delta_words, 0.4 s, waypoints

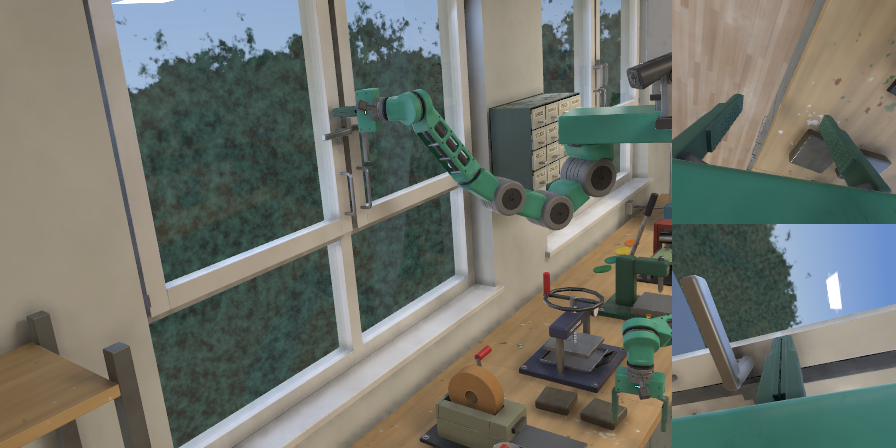R -29 159 1784, -89 0 45, 0 -100 0, 0. L 686 1013 1468, 0 100 0, -84 0 54, 104. Base. Camera 1106, -3 26 97, 99 11 0

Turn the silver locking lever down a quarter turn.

R left 39 down 40 near 44 tipaway 0 open 1 L right 0 B500500500
